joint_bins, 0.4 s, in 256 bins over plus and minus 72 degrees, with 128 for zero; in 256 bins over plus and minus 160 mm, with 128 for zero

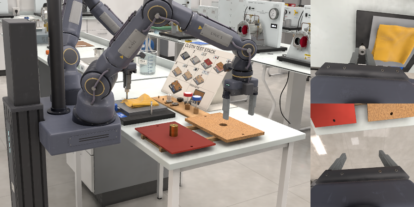R joints 38 26 9 79 -23 67 -112, 447 -498 161, 0 0 -100, 100 0 0, 100. L joints 12 22 11 120 -36 44 26, 381 239 95, 0 0 -100, 0 -100 0, 20. Torso joints 525. Base. Camera -478 -1538 593, 48 83 -28, 87 -49 2

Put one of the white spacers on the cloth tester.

128 128 128 128 128 128 128 232 128 130 127 129 126 125 130 27 128 128 128 128
